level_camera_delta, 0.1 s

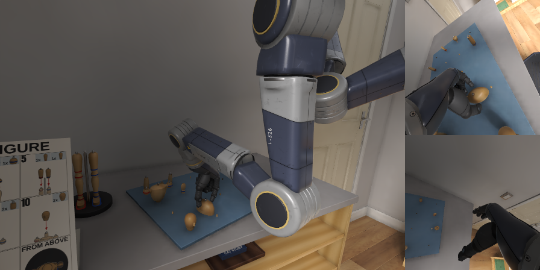R 323 25 835, 0 100 0, -19 0 98, 96, tips 15 -12 123, 21 106 124, 4 106 125, -13 107 122, -28 104 102. L 25 350 621, -8 99 -11, -64 -14 -75, 31, tips 15 -15 124, 15 -79 125, 6 -44 74, -9 -40 66, -22 -39 59. Base. Camera 394, 1 22 97, 100 -4 0

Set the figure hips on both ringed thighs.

R500500500500500500500 L499514500500500500499t500500500i500501500m500500499r500500500l500500499 B500500500
